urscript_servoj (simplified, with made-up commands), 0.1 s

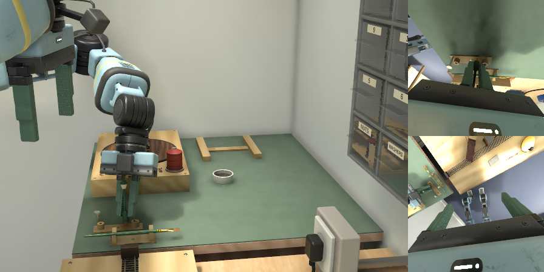R joints 135 25 -67 103 -69 115 -95, 422 -95 1119, 0 0 -100, 0 -100 0, 110. L joints 127 61 -112 120 101 -53 -39, 431 201 835, -1 -44 -90, 100 0 -1, 13. Torso joints 366. Base. Camera 721 -743 1316, -13 94 -31, 99 13 0
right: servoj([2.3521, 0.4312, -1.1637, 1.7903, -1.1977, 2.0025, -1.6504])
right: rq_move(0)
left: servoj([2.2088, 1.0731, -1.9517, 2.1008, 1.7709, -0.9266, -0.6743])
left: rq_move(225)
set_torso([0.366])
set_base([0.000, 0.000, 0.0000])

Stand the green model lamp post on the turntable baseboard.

left: servoj([2.2120, 1.0741, -1.9489, 2.1023, 1.7736, -0.9313, -0.6733])
left: rq_move(237)
